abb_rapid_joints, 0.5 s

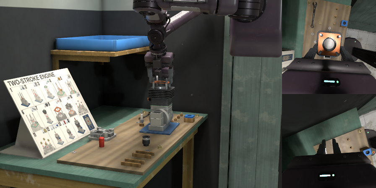R joints 100 40 -134 76 -69 6 -127, 515 -400 134, -9 -28 -96, -95 31 0, 22. L joints 93 15 -101 97 -59 3 -94, 442 -92 223, 2 -35 -94, -100 -6 0, 76. Torso joints 809. Base. Camera -92 1596 475, 34 -92 -17, -94 -35 0
T_ROB_R: MoveAbsJ [100.2,39.9,-134.0,76.0,-69.3,6.0,-126.5], vmax, fine, tool0;
T_ROB_R: g_MoveTo 22.0;
T_ROB_L: MoveAbsJ [93.2,14.9,-101.1,96.9,-58.6,3.0,-93.9], vmax, fine, tool0;
T_ROB_L: g_MoveTo 75.6;
Set_torso [808.7];
Set_base [0.0,0.0,0.0];

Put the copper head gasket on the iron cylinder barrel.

T_ROB_L: MoveAbsJ [91.2,14.6,-102.6,95.9,-56.8,1.4,-95.1], vmax, fine, tool0;
T_ROB_L: g_MoveTo 74.3;
Set_base [0.2,0.0,0.0];
